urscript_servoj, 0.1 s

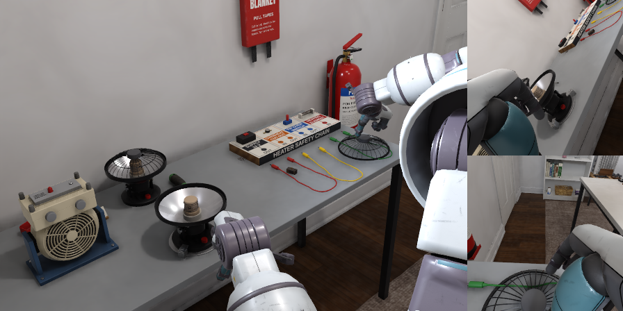R joints 78 73 -89 88 38 -78 158, 631 -733 846, 41 -19 -89, -44 -90 -1, 47, tips 21 11 153, 21 104 155, 9 54 93. L joints 8 38 -5 135 40 -56 -19, 536 208 928, 42 -1 -91, -64 71 -31, 46, tips 22 -12 153, 21 -103 155, 9 -54 93. Torso joints 520. Base. Camera -63 813 1632, 59 -66 -47, -76 -64 -6
servoj([1.3560, 1.2740, -1.5588, 1.5374, 0.6578, -1.3671, 2.7625]) # right
rq_move(154) # right
set_thumb([0.021, 0.011, 0.153]) # right
set_index([0.021, 0.104, 0.155]) # right
set_middle([0.009, 0.054, 0.093]) # right
servoj([0.1372, 0.6715, -0.0857, 2.3498, 0.6909, -0.9728, -0.3360]) # left
rq_move(156) # left
set_thumb([0.022, -0.012, 0.153]) # left
set_index([0.021, -0.103, 0.155]) # left
set_middle([0.009, -0.054, 0.093]) # left
set_torso([0.520])
set_base([0.000, 0.000, 0.0000])

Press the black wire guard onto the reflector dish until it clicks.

servoj([1.3432, 1.2501, -1.5572, 1.5027, 0.6548, -1.3544, 2.7675]) # right
rq_move(184) # right
set_thumb([0.021, 0.023, 0.153]) # right
set_index([0.021, 0.094, 0.155]) # right
servoj([0.1367, 0.6715, -0.0852, 2.3507, 0.6909, -0.9727, -0.3359]) # left
set_index([0.021, -0.103, 0.154]) # left
set_base([0.000, 0.000, 0.0001])
